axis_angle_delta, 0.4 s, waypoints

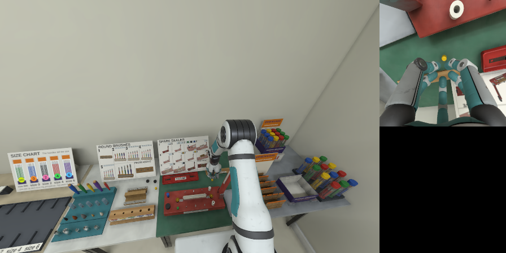R 567 -67 85, 0 -8 -100, 95 31 -2, 24, tips 0 -20 146, 19 -6 147, 12 16 147, -12 16 146, -19 -6 146. Base. Camera 30 177 958, 80 -9 -60, -11 -99 0

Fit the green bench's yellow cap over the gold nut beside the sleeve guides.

position: 0.0 -0.1 -6.9; rotation: -0.33 -0.76 -0.57 0.1; gripper: 2.4; thumb: 0.0 0.0 0.0; index: 0.0 0.0 -0.1; middle: 0.0 0.0 0.0; ring: 0.0 0.0 0.0; little: 0.0 0.0 0.0
base: 0.0 0.0 0.0
